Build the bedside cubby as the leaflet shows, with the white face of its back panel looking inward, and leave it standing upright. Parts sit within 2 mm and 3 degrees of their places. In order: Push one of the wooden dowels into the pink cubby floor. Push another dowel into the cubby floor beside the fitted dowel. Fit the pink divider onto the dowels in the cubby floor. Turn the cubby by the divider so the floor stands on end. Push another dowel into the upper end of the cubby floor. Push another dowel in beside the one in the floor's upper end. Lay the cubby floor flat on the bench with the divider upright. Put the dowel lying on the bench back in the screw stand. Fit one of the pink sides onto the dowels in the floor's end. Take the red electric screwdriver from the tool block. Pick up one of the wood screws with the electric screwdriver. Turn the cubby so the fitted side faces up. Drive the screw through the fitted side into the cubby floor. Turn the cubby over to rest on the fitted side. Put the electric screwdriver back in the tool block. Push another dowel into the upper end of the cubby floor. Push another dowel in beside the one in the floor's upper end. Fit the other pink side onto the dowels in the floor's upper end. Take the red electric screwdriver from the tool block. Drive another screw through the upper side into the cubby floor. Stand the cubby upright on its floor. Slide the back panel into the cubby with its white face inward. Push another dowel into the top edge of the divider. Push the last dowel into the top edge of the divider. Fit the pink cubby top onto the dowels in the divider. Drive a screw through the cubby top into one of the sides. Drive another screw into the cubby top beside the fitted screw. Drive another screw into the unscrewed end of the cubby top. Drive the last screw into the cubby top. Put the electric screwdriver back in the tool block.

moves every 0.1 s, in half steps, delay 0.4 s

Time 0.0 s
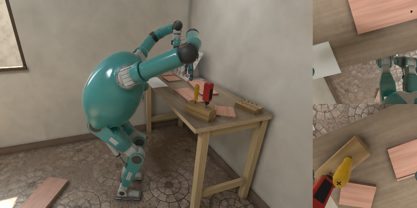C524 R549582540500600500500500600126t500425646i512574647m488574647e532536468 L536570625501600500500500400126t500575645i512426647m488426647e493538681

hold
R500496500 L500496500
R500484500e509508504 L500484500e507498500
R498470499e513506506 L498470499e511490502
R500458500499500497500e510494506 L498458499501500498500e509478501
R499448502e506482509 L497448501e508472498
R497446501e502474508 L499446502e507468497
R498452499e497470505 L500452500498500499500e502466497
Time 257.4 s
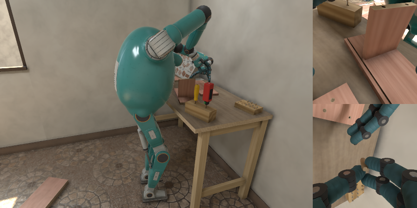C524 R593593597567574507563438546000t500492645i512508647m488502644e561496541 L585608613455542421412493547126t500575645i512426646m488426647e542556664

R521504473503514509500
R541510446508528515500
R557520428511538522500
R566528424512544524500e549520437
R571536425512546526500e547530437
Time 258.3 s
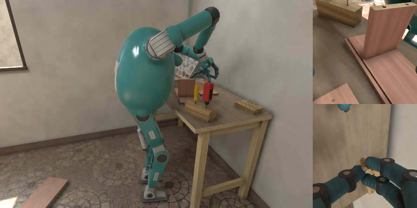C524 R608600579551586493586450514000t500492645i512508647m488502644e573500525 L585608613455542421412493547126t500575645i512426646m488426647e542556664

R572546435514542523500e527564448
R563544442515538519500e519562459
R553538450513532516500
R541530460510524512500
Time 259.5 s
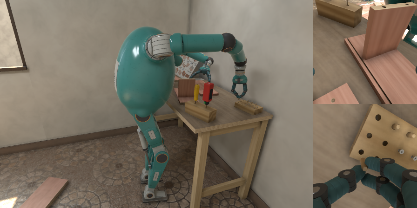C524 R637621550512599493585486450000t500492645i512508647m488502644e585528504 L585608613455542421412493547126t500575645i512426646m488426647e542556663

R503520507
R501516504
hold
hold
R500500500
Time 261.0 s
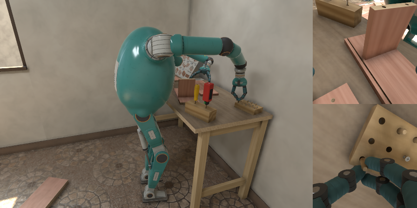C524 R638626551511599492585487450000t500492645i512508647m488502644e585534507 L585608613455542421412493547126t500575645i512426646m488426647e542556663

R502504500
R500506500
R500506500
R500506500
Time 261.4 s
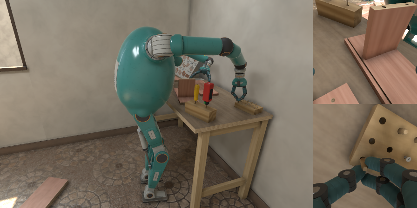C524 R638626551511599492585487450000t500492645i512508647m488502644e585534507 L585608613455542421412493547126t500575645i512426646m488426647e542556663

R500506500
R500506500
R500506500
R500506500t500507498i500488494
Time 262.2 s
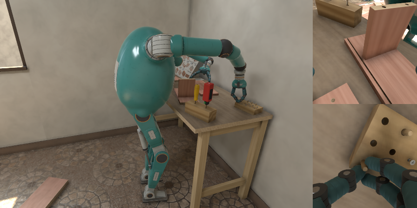C524 R638629551511599492585487450000t500492645i512508647m488502644e585536508 L585608613455542421412493547126t500575645i512426646m488426647e542556663

Rt500500499i500499500m500499500
Rt500498500i500501500m500502500
Rt500497500i500502500m500503500
Rt500496500i500503499m500505500
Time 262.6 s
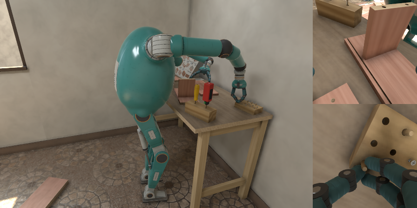C524 R638629551511599492585487450000t500492646i512508646m488502645e585537508 L585608613455542421412493547126t500575645i512426646m488426647e542556663

Rt500493500i500506499m500508501
Rt500493500m500508501
Rt500494500i500503500m500507501
Rt500495500m500505501
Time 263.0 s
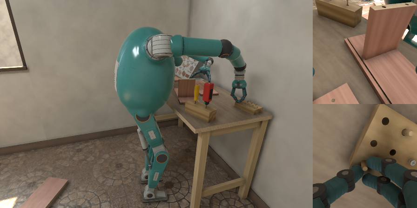C524 R638629551511599492585487450003t500489645i512511647m488506645e585536508 L585608613455542421412493547126t500575645i512426646m488426647e542556663

hold
hold
Rt500498501
Rt500499501
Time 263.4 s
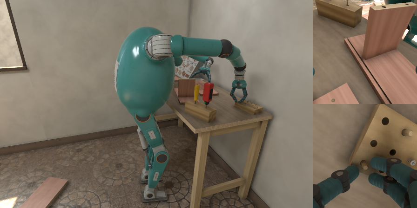C524 R638629551511599492585487450014t500483645i512515646m488514646e585536508 L585608613455542421412493547126t500575645i512426646m488426647e542556663

hold
Rt500500501
hold
Rt500500501
hold
R502502498t500500501
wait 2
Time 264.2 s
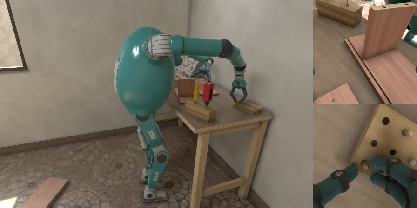C524 R637629551510599492585487450015t500483646i512515646m488514646e585536508 L585608613455542421412493547126t500575645i512426646m488426647e542556663

hold
R500490498t500501500
R500474498
R502460500t500501499
R500460502e500468498
R500466502
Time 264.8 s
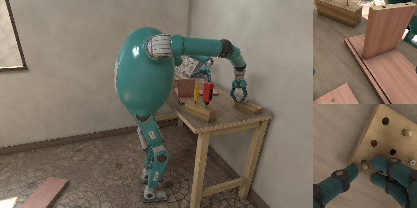C524 R637629551510599492586487450015t500483646i512515646m488514646e585536508 L585608613455542421412493547126t500575645i512426646m488426647e542556663

R500472500
R500484498
hold
hold
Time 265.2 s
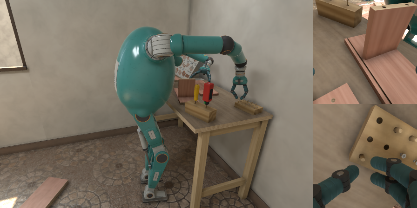C524 R638621551511599492585487450013t500484645i512515646m488514646e585529506 L585608613455542421412493547126t500575645i512426646m488426647e542556663

hold
B497503500
B493507501
B488512503
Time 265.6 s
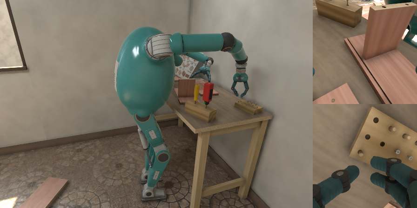C524 R638618551511599492585487450013t500484645i512515646m488514646e585528506 L585608613455542421412493547126t500575645i512426646m488426647e542556663

B483518504
B478523504
B474526505
B471529506
B469532507
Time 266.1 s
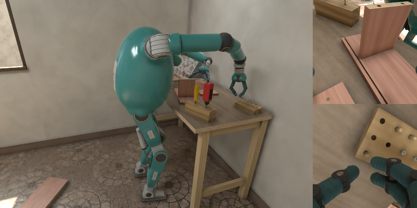C524 R632618556511599492586487450013t500484645i512515646m488514646e580528510 L579608618455542421412493546126t500575645i512426646m488426647e536556668

B467534507
B465535507
B464536507
B465536507
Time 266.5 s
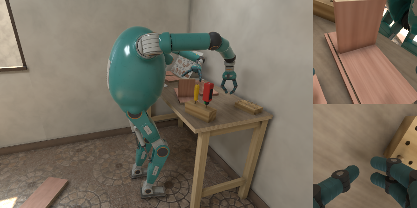C524 R620618567511599492587487452013t500484645i512515646m488514646e566528522 L566608628456542421411493545126t500575645i512426646m488426647e519556679

R500500500 B466535507
B467533507
B469530507
B472528506
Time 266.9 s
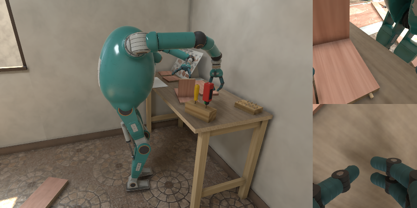C524 R599618585511599492588487454013t500484645i512515646m488514646e549528537 L544608644459542419410493543126t500575645i512426646m488426647e498556693

B476524505
B481520504
B485516503
R502502499 B489511502
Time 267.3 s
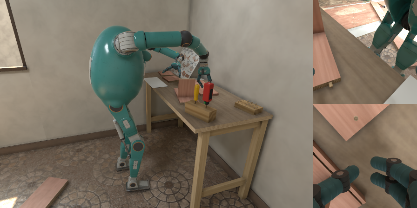C524 R584618597511599493589487455013t500484645i512515646m488514646e533528550 L528608655460542419409493541126t500575645i512426646m488426647e479556704

B494505501
hold
hold
hold
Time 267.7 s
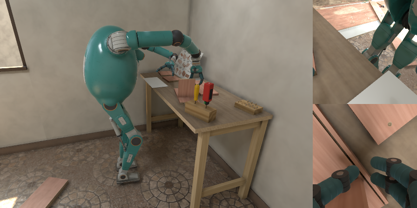C524 R574618605511599493589487456013t500484645i512515646m488514646e525528556 L517608663461542418409493540126t500575645i512426646m488426647e470556710

hold
hold
hold
hold
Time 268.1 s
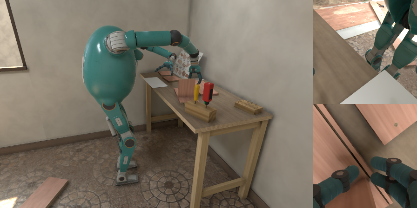C524 R574618605511599493589487456013t500484645i512515646m488514646e525528556 L516608663461542418409493540126t500575645i512426646m488426647e469556710

L495504505500514490500
L489508512499528477500
L485508517499538469500
L483510518500542467500
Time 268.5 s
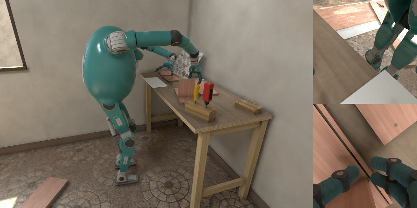C524 R573618605511599493589487456013t500484645i512515646m488514646e525528556 L516608663461542418409493540126t500575645i512426646m488426647e469556710

L483512518500546465500
L483512518500546465500
L483512520500546467500
L485512521500546467500
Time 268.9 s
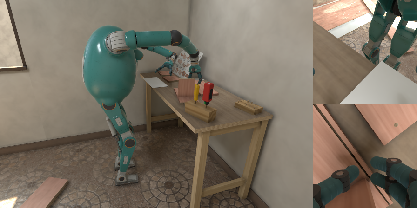C524 R573618605511599493589487456013t500484645i512515646m488514646e525528556 L513610667451552430422511562126t500575645i512426646m488426647e471554709

L485512521499548469500
L485512519499548469500
L485512519498548468500
L485512521498546468500
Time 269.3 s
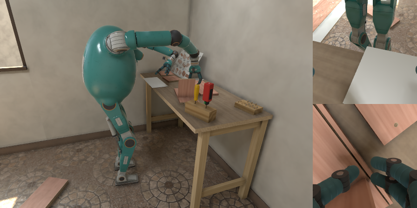C524 R573618605511599493589487456013t500484645i512515646m488514646e525528556 L509613672445565448454528584126t500575645i512426646m488426647e471551710

L485512521497546470500
L483512520499548471500
L485514521499548471500
L485514521497548470500
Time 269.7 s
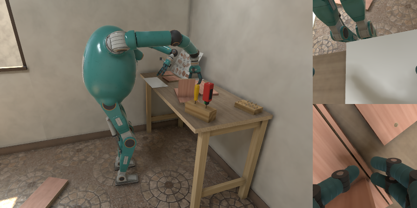C524 R573618605511599493589487456013t500484645i512515646m488514646e525528556 L506616676446577465490535593126t500575645i512426646m488426647e468547714

L485512521497548470500
L485512521498548468500
L485514521497548470500
L484514523499548471500
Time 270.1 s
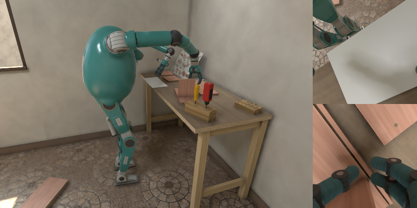C524 R573618605511599493589487456013t500484645i512515646m488514646e525528556 L503620682457589484536533587126t500575645i512426646m488426647e462545719

L484512523499546471500
L485512521499546473500
L485512519498542475500
L487510517497536479500
